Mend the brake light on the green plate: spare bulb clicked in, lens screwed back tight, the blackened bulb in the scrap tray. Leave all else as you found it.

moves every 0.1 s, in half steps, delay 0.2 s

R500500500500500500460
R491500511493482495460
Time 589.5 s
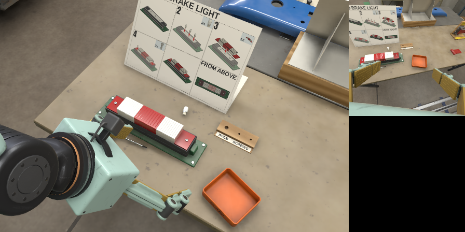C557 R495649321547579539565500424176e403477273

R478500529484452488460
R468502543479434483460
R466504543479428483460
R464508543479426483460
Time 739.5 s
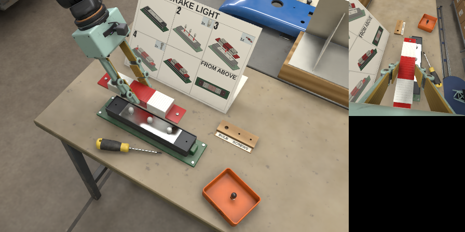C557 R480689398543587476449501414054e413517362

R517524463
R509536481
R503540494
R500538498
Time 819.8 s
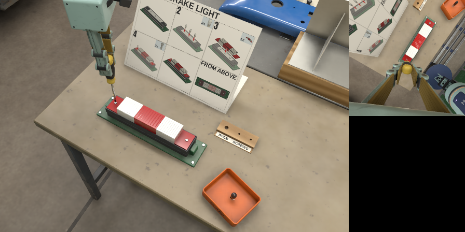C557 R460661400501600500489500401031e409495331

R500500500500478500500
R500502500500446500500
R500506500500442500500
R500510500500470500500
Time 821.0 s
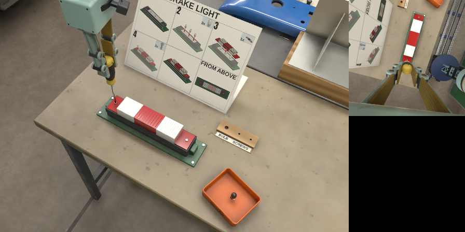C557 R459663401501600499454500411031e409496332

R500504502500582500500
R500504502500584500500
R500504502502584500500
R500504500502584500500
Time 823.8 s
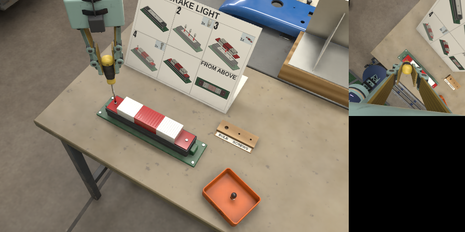C557 R460662401499600501599501514031e410496331

R500500502500418500500
R500500502500418500500
R498500500500418500500
R498500500500418500500
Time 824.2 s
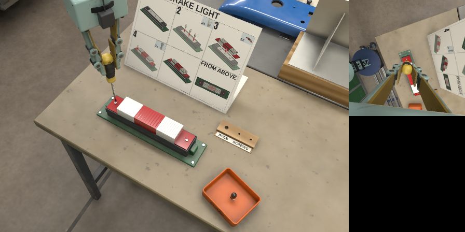C557 R460661401500600501580500560031e410496331

R500500500500418500500
R500500502500418500500
R500500502500418500500
R498498500500418500500
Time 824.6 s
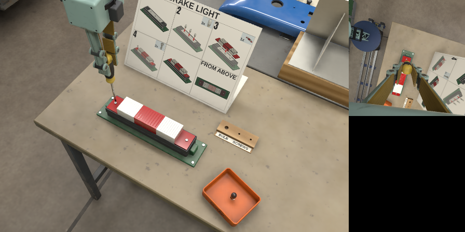C557 R460661401499600500530500595031e410496331

R498498500500416500500
R498500500500418500500
R500500500500418500500
R500500500500418500500
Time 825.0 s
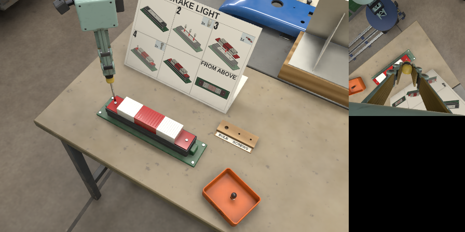C557 R460661401499600500469500595031e410496332

R498498500500418500500
R498500500500418500500
R500500500500418500500
R500500500500418500500
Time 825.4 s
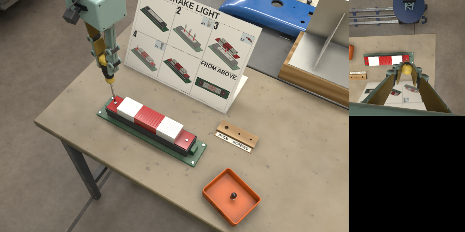C557 R460661401499600499420500560031e410496332

R500500500500418500500
R498498498500416498500
R500498498500416498500
R500500498500418500500
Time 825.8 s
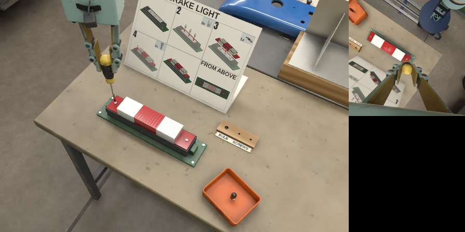C557 R460661401500600499400500503031e409496332

R500500498500418500500
R500500498500418500500
R500498498500418500500
R500500500500418500500
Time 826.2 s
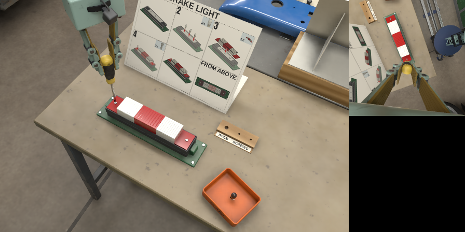C557 R459661401501600500417500444031e409496332

R500500500500418500500
R502500498500420500500
R502500498500430500500
R500500500500460500500
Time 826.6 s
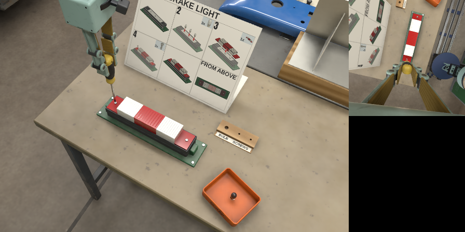C557 R459661401501600500465500406031e409495331

hold
hold
R500498500500500500500
hold
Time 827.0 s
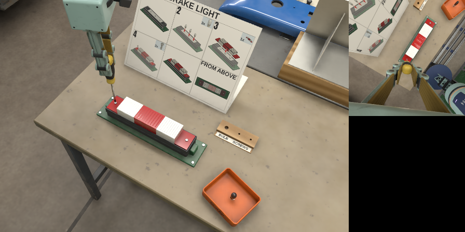C557 R460661401501600500489500401031e409495331

hold
R502502500500466500500
R502504500500436500500
R502508500500448500500
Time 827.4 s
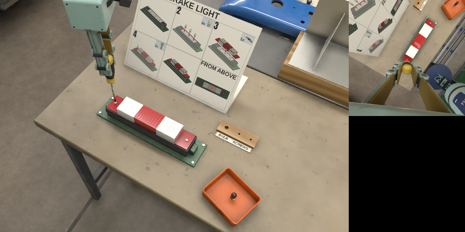C557 R460661401501600500491500400031e409495331

R500512500500484500500
R500510500500528500500
R500506500500562500500
R498506500500578500500
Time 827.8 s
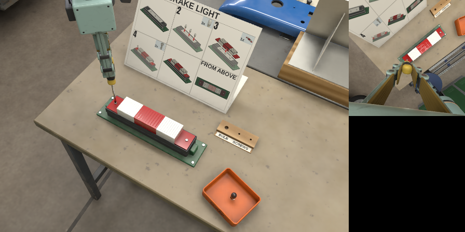C557 R460663400501600501518501402031e410496331

R498506502500582500500
R498506502500582500500
R500506502500582502500
R500506500500582502500
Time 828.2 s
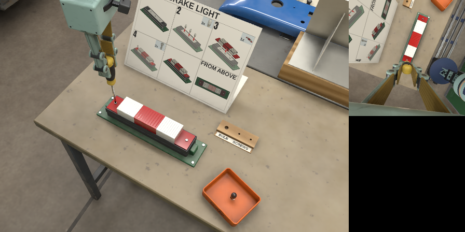C557 R460663401502600500463500407031e409496332

R500506500502582500500
R498506500502582500500
R500506500502584500500
R502506502502586502500
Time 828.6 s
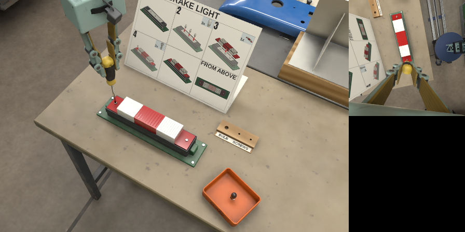C557 R460663401501600499417501444031e409496333

R500506502502586502500
R500506500502584500500
R500506500502584500500
R500506500502586500500
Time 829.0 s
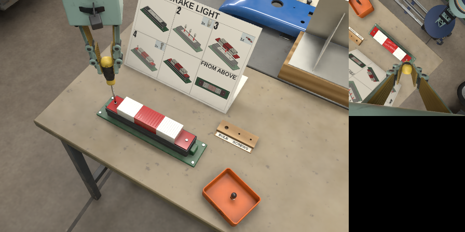C557 R460663401500600498400500503031e410497333

R502506502502586500500
R500506500502586500500
R502506500502584500500
R502506500502584500500
